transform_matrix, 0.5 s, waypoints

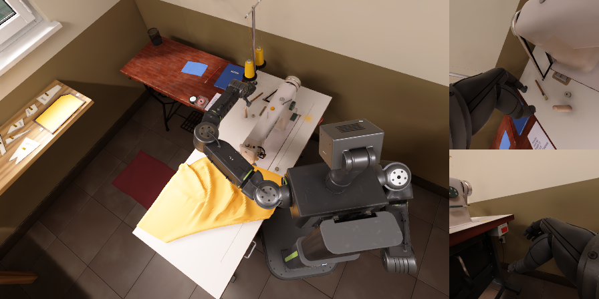R 251 -252 735, 70 48 -53, 70 -62 36, 64, tips 13 1 105, 17 78 105, 3 77 106, -11 78 102, -23 79 90. L 646 183 953, 25 17 -95, -58 81 -1, 20, tips 13 -17 104, 12 -62 105, 6 -36 63, -8 -34 55, -18 -33 50. Base. Camera -173 287 1945, 47 5 -88, -13 -98 -12
right matrix: 0.150 0.701 0.697 0.251 0.622 -0.615 0.485 -0.252 0.769 0.361 -0.528 0.735; gripper: 0.064; thumb: 0.013 0.001 0.105; index: 0.017 0.078 0.105; middle: 0.003 0.077 0.106; ring: -0.011 0.078 0.102; little: -0.023 0.079 0.090
left matrix: -0.773 -0.584 0.247 0.646 -0.559 0.812 0.171 0.183 -0.300 -0.006 -0.954 0.953; gripper: 0.020; thumb: 0.013 -0.017 0.104; index: 0.012 -0.062 0.105; middle: 0.006 -0.036 0.063; ring: -0.008 -0.034 0.055; little: -0.018 -0.033 0.050
base: 0.000 0.000 0.000

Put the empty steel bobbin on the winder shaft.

right matrix: 0.150 0.701 0.697 0.251 0.621 -0.615 0.485 -0.252 0.769 0.360 -0.528 0.735; index: 0.017 0.077 0.105
left matrix: -0.773 -0.584 0.247 0.650 -0.559 0.811 0.170 0.158 -0.300 -0.007 -0.954 0.810; thumb: 0.013 -0.016 0.104; ring: -0.008 -0.034 0.056; little: -0.017 -0.033 0.050
